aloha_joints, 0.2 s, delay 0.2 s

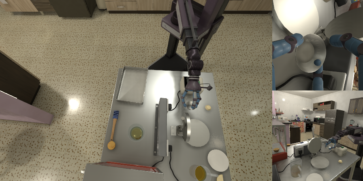R joints -49 52 72 -10 -29 72, 573 579 128, 63 61 -47, 77 -46 43, 49, tips 0 -34 147, 26 15 145, -29 17 147. Torso joints 645. Camera 969 620 922, -23 -39 -89, -78 63 -7
[-0.862, 0.052, 0.072, -0.170, -0.502, 1.250, 0.34, 0.000, -0.034, 0.147, 0.026, 0.015, 0.145, -0.029, 0.017, 0.147, 0.645]

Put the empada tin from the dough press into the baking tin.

[-0.670, 0.012, 0.031, 0.388, -0.455, 0.629, 0.24, 0.000, -0.031, 0.146, 0.026, 0.015, 0.146, -0.025, 0.014, 0.145, 0.645]
